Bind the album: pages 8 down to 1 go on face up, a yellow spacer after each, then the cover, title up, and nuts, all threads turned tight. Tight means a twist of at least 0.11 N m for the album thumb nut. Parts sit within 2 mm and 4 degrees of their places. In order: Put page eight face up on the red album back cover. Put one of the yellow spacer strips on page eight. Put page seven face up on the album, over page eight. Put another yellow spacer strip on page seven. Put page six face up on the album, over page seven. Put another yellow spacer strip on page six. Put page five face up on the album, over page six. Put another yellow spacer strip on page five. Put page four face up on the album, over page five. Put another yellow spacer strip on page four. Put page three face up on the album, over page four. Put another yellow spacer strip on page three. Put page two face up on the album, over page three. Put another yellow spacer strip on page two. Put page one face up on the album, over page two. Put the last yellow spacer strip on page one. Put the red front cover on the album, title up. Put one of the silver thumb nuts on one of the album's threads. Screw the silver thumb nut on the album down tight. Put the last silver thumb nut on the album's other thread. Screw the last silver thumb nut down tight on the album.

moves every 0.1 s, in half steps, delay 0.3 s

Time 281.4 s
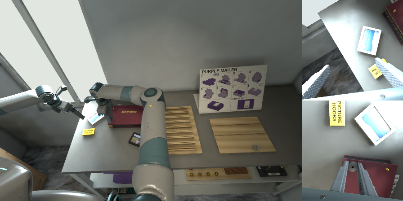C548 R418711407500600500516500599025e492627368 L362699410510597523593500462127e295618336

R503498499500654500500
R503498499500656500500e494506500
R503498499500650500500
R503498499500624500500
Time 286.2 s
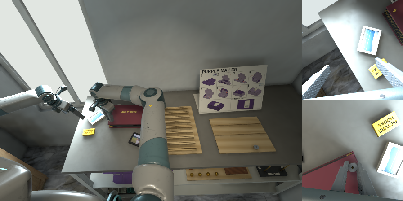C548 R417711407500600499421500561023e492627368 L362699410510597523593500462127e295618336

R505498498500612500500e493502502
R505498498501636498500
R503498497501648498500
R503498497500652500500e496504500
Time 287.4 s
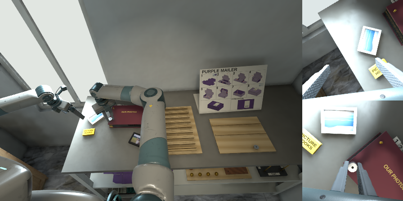C548 R418711407500600500589500545023e492628368 L362699410510597523593500462127e295617336

R501498496500556500500
R501498496500552500500
R501498496500556500500
R501498496500582500500e494504500
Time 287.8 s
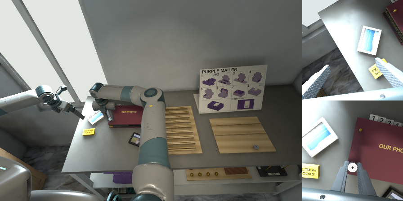C548 R418711407500600500600500494023e492628368 L362699410510597523593500462127e295617336

R501498496500604500500
R501498496499590502500
hold
R501498496499524502500
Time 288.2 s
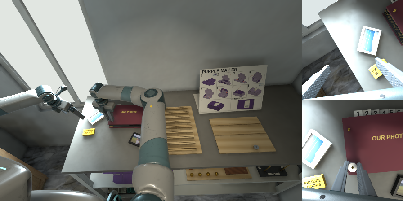C548 R418711407500600500592500460023e492628368 L362699410510597523593500462127e295618336

hold
hold
hold
R501498496500454500510e494500500
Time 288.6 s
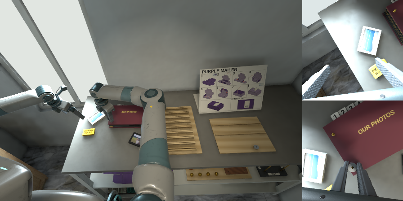C548 R418711407500600500575500433023e492629368 L362699410510597523593500462127e295618336

R501498496500408500500
R503498499500368500500e491496501
R503498499500354500500
R503498499500348500500
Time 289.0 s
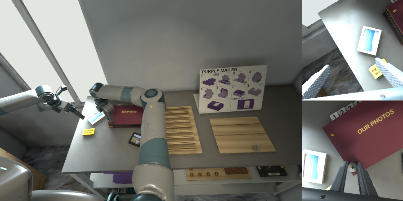C548 R418711407500600500576500435033e492629368 L362699410510597523593500462127e295618336

R501498498500346500500e491500501
R503498499500346500500
R503498499500346500500
R503498499500346500500e494500500
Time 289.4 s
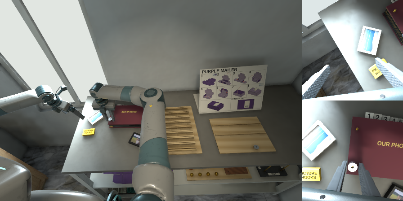C548 R418711407500600500600500503033e492628368 L362699410510597523593500462127e295617336

R503498497500346500500
R501498496500346500500
R501498496500346500500e491498501
R501498498500346500500
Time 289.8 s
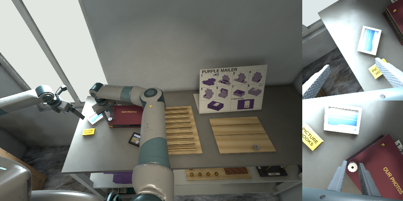C548 R418711407500600500557500582033e492627368 L362699410510597523593500462127e295617336

R503498499500346500500
R503498499499346502500e496500500
R503498499499346502500
R503498499501346503500
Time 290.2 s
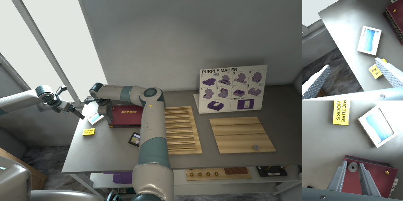C548 R418711407500600500487500599033e492627368 L362699410510597523593500462127e295617336

R501498498502346501500e496500500
R501498496502346501500
R501498496500346500500
R503496497500346500500e496500500
